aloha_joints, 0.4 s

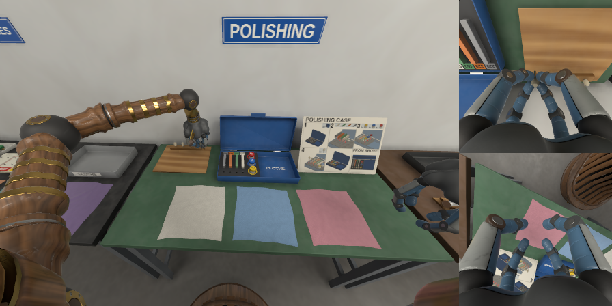R joints 107 90 -68 133 106 -106 -42, 359 -530 1080, 0 0 -100, 34 94 0, 50, tips 0 -35 179, 34 0 179, 0 34 179, -34 0 179. L joints 41 95 -91 95 84 -81 10, 786 191 972, 22 0 -98, -69 71 -15, 12, tips 0 16 178, 17 0 178, 0 -16 179, -15 0 179. Torso joints 244. Base. Camera 119 2 1496, 75 3 -66, 4 -100 0
[0.715, 1.649, -1.587, 1.660, 1.464, -1.417, 0.175, 0.06, 0.000, 0.016, 0.178, 0.017, 0.000, 0.178, 0.000, -0.016, 0.179, -0.015, 0.000, 0.179, 1.861, 1.577, -1.183, 2.316, 1.843, -1.846, -0.727, 0.25, 0.000, -0.035, 0.179, 0.034, 0.000, 0.179, 0.000, 0.034, 0.179, -0.034, 0.000, 0.179, 0.244, 0.000, 0.000, 0.000]

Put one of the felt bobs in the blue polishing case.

[0.688, 1.664, -1.585, 1.788, 1.467, -1.439, 0.329, 0.00, 0.000, 0.007, 0.173, 0.004, 0.000, 0.171, 0.000, -0.003, 0.172, -0.002, 0.001, 0.172, 1.860, 1.580, -1.178, 2.314, 1.848, -1.848, -0.727, 0.25, 0.000, -0.035, 0.179, 0.034, 0.000, 0.179, 0.000, 0.034, 0.179, -0.034, 0.000, 0.179, 0.241, 0.000, 0.000, 0.000]
